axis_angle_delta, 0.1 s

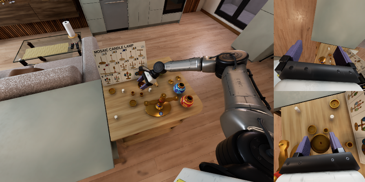R 519 -361 159, 30 64 -71, 91 -42 1, 57. L 420 310 445, 0 0 -100, 93 -36 0, 94. Base. Camera 212 -46 750, 40 -36 -84, -66 -75 0

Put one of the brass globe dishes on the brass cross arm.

right position: -3.9 -3.9 1.3; rotation: 0.36 0.78 0.51 0.2; gripper: 4.7
left position: 0.0 0.0 0.0; rotation: 0.74 0.67 -0.03 0.1
base: 0.0 0.0 0.0
